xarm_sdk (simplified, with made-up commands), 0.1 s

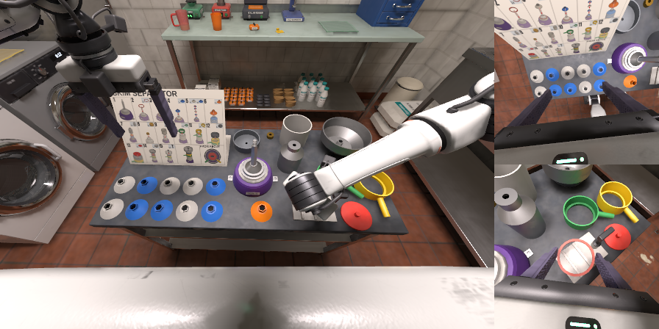R 372 -214 82, 35 -40 -85, -75 -66 0, 93. L 458 257 294, 0 0 -100, 0 -100 0, 128. Base. Camera 143 0 586, 58 0 -81, 0 -100 0
right.set_servo_cartesian([372.3, -213.5, 81.6, -179.8, -32.0, -48.9])
right.set_gripper_position(621)
left.set_servo_cartesian([457.6, 256.6, 293.6, 179.9, 0.0, 0.1])
left.set_gripper_position(850)
base.move(0.0, 0.0, 0.0)

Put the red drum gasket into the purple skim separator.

right.set_servo_cartesian([383.5, -197.1, 130.8, -179.8, -32.0, -45.8])
right.set_gripper_position(604)
left.set_servo_cartesian([457.4, 256.8, 293.5, 179.9, 0.0, 0.0])
base.move(-0.1, 0.0, 0.0)
